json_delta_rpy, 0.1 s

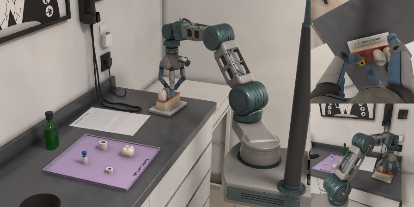R 513 -406 100, 0 0 -100, 95 31 0, 14, tips 0 -16 157, 97 0 156, 0 17 157, -97 0 156. Camera -52 1443 837, 30 -87 -39, -95 -33 -1

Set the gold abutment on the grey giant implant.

{"arm": {"position": {"x": 0.0, "y": -0.1, "z": -1.2}, "grip": 0.00}}
